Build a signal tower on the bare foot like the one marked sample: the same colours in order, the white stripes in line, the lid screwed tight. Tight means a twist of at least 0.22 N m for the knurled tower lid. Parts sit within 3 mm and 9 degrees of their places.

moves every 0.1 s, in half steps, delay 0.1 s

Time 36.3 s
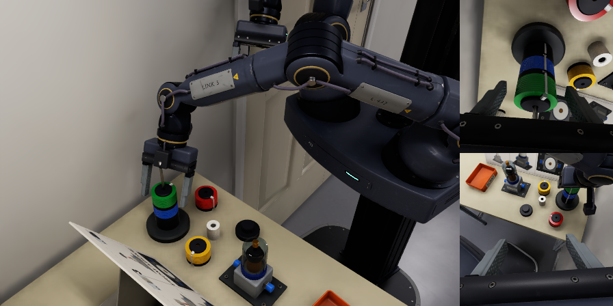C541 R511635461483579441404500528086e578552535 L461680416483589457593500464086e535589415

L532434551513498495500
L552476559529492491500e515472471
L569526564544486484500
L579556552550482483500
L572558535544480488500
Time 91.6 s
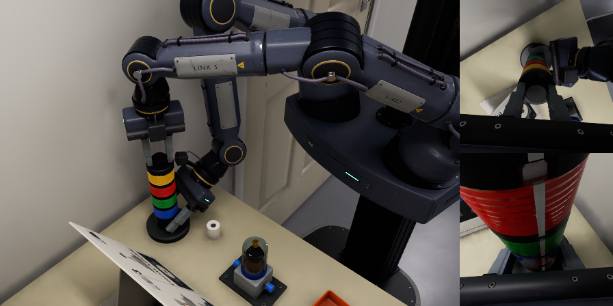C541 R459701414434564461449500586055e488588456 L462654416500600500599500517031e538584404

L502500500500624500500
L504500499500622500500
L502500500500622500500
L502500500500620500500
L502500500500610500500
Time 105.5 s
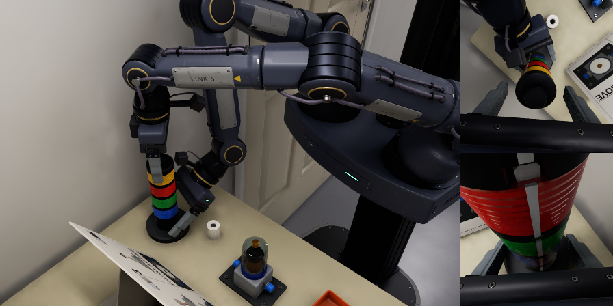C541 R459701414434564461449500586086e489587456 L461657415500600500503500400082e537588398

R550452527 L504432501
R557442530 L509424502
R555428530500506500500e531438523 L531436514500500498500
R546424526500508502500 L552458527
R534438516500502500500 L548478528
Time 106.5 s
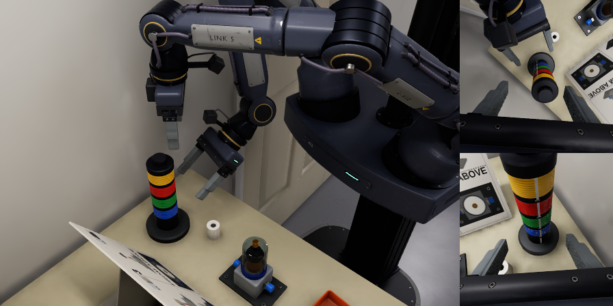C541 R475679423434564461449500586086e499567465 L470640421500600500503500400082e545575398

R502498502
hold
hold
hold
hold
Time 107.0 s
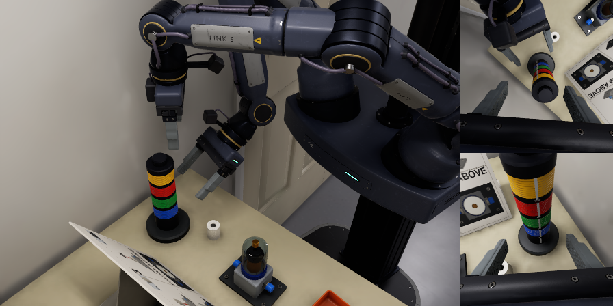C541 R475679423434564461449500586086e498567465 L470640421500600500503500400082e545575398

hold
hold
hold
hold
hold
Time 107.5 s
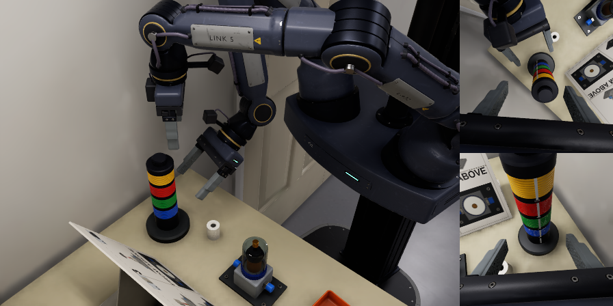C541 R475679423434564461449500586086e498567465 L470640421500600500503500400082e545575398

done
